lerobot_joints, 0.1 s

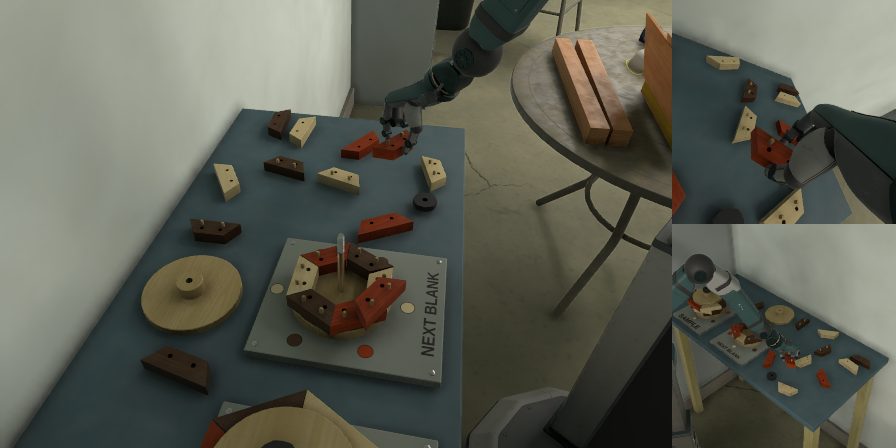R joints 87 42 111 -10 10, 106 -568 109, 10 -2 -99, -9 -100 1, 17, tips 16 24 124, 17 68 125, 7 45 63. Torso joints 759. Base. Camera 753 -53 631, -51 -55 -66, -72 69 -1
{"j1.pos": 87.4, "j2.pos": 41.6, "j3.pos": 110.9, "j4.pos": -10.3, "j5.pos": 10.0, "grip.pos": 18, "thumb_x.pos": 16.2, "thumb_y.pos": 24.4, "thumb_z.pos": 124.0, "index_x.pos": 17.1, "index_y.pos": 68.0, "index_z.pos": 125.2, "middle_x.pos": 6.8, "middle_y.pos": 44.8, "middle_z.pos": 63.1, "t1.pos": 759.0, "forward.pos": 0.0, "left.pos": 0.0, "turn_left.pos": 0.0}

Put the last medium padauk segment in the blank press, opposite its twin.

{"j1.pos": 87.2, "j2.pos": 41.7, "j3.pos": 110.8, "j4.pos": -10.2, "j5.pos": 10.1, "grip.pos": 2, "thumb_x.pos": 19.1, "thumb_y.pos": 49.3, "thumb_z.pos": 116.0, "index_x.pos": 19.4, "index_y.pos": 43.0, "index_z.pos": 116.1, "middle_x.pos": 6.8, "middle_y.pos": 44.8, "middle_z.pos": 63.0, "t1.pos": 759.1, "forward.pos": 7.1, "left.pos": 0.0, "turn_left.pos": -0.2}
